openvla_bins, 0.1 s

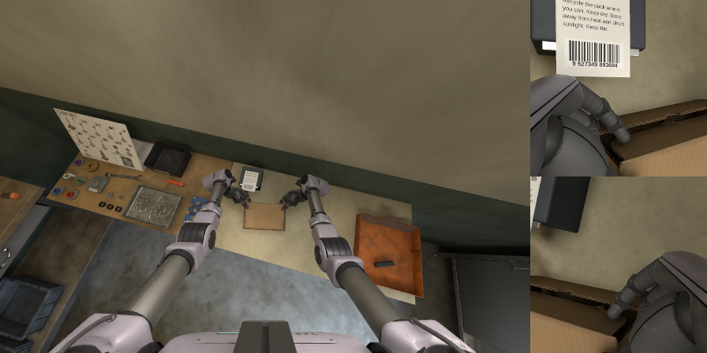R 90 152 910, -68 72 14, -6 -24 97, 20, tips 15 22 124, 23 70 126, 5 44 74, -11 40 66, -27 37 59. L -90 143 914, 62 78 11, -12 23 -97, 20, tips 15 -22 125, 23 -70 126, 5 -43 74, -11 -40 66, -27 -38 60. Base. Head 0 69. Camera 1000, 0 -36 -93

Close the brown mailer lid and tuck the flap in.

128 128 128 128 128 128 47 128 128 128 128 128 128 128 128 128 128 128 128 128 128 128 128 128 128 128 128 128 46 128 128 128 128 128 128 128 128 128 128 128 128 128 128 128 128 128 128 128 128
